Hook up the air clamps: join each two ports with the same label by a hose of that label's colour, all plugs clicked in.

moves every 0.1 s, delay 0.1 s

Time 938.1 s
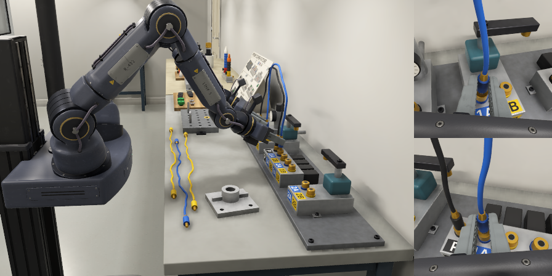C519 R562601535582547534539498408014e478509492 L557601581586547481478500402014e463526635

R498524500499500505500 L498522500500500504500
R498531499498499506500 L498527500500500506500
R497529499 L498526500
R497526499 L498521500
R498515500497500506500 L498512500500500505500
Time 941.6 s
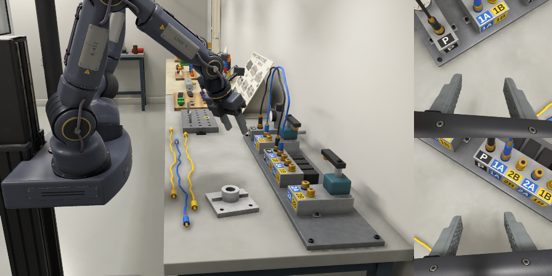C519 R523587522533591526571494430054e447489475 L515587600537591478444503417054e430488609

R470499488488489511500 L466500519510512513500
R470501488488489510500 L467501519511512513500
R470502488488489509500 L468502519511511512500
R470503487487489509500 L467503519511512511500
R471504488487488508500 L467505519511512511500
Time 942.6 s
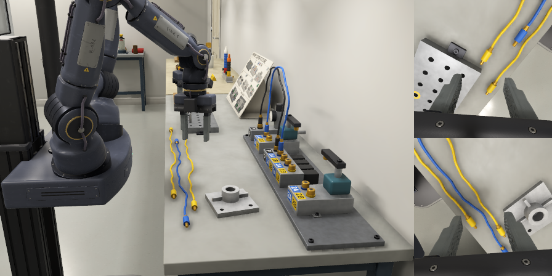C519 R492592509500599485595496471054e444487477 L481592622496599514412503452054e422486610

R476511488487487504500 L474510517513513506500
R478512489487487504500 L476511517513513506500
R480514489486487503500 L477514516513514506500
R483516490487487502500 L480516514512513505500
R486518492489488502500 L484518511511512504500
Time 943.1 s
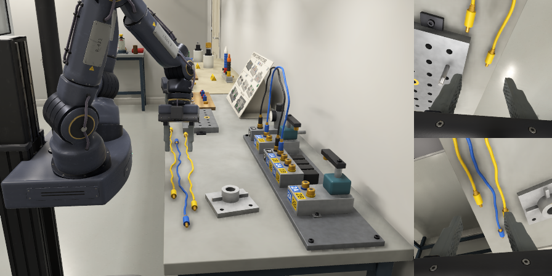C519 R482598504500593463600498494054e446487483 L470598630492593536403501474054e421486609

R490518494490490502500 L488518508510511503500
R494517496492492501500 L493517505507508502500
R497513497495495500500 L497513501504505501500
R498507498
L499501499501501500500
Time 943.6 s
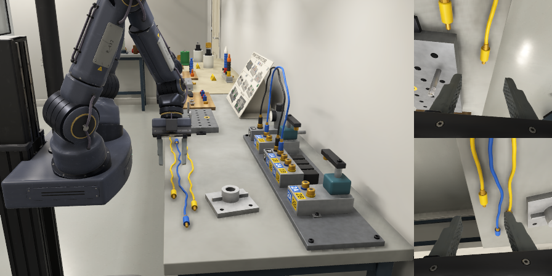C519 R479607501504586450600500509054e452490495 L466607633494587549401500489054e432487604

R499499500
hold
R500501498500500500491 L499501501500500500489
R500507492 L498508505
R501514485500499500475 L498516508500500500474
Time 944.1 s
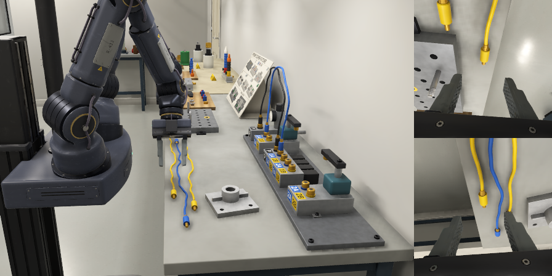C519 R479608500504586450600500509054e453491495 L466609635495587550401500490054e434488603

R502521481 L497523509
R501525482501499500482 L498527507e539514487
R500528488 L498527504e540517485
R500525495 L499522500e532516487
R499518499 L498515499e521512492
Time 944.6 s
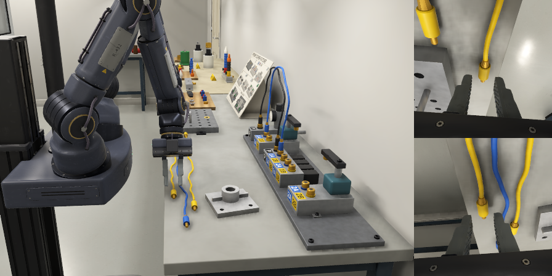C519 R480620493505587450599501510028e460495499 L465621638494587550401500490028e449494599

R499510500 L499508499
R499505500 L499504500
R500502500 L500502500
R499501500 L499501500
hold
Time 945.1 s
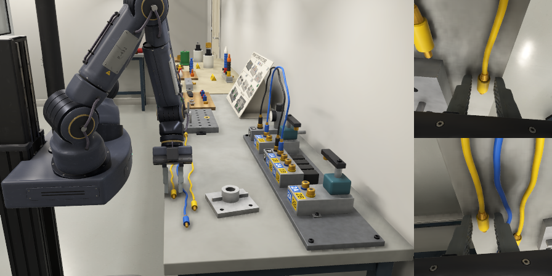C519 R480625493505587451599500510028e464499504 L465625638495587549401500490028e456498596

hold
R500499499500500500472 L499499499500501500471
hold
hold
R499500500
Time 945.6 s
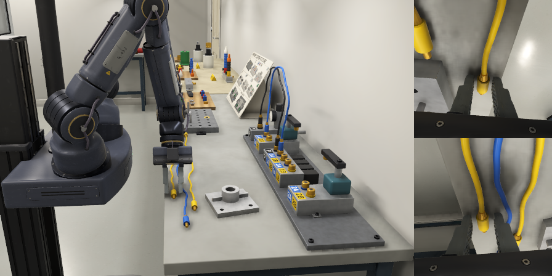C519 R480625493505587451599500510028e464499504 L465625638495587549400500491015e456498596

hold
hold
hold
hold
hold
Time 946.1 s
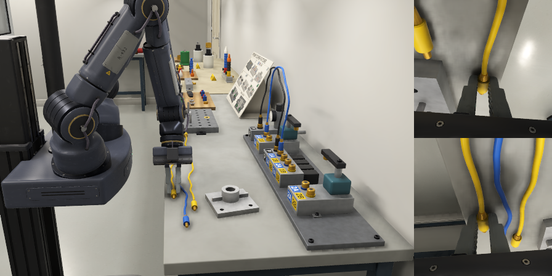C519 R480625493505587450599500510014e464499504 L465625638495587550400500491013e456498596

hold
R499490501 L500490499
R499479503501501499500 L501479497500499499500
R501468504504503499500 L503468493497496499500
R505462504507506500500 L506462489493494498500
R509462504511509500500 L510462487489491497500
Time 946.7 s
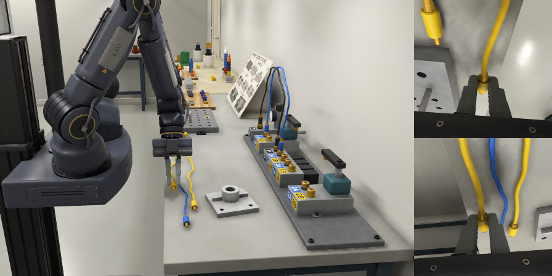C519 R480615495504589454600499507014e455491492 L467615636494588547401501487013e438489604

R511465504514511500500 L513465486486489497500
R514469503514511499500 L516469485485489496500
R516472503514512498500 L518471484486489495500
R517475503515512497500 L520474482486488494500
R518480503515511497500 L521479481486489494500
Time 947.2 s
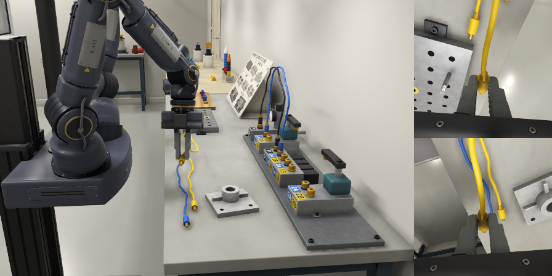C519 R488597497499597478599498486014e442487473 L475597628495597522406502467013e420486611

R521483503515512496500 L524483480486488493500
R522485503514512495500 L525485479487488492500
R522487502514511495500 L526487478488489492500
R523488502514511494500 L527488478487489491500
R523490502513511494500 L527491478488488491500
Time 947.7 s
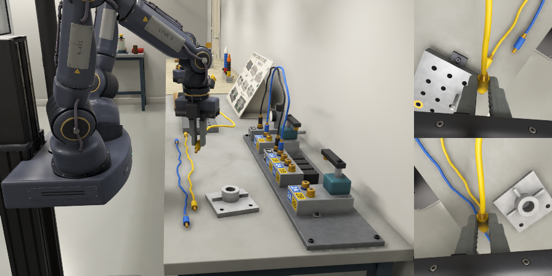C519 R500589498505600504593497464014e438487466 L489589616506600497415503447013e421487612

R525491502514512493500 L528491477488488490500
R525492502514512493500 L528492477488489490500
R524493502513512493500 L528493477488489490500
R525494503513511492500 L529495476489488489500
R525496503513511491500 L528496477489488489500
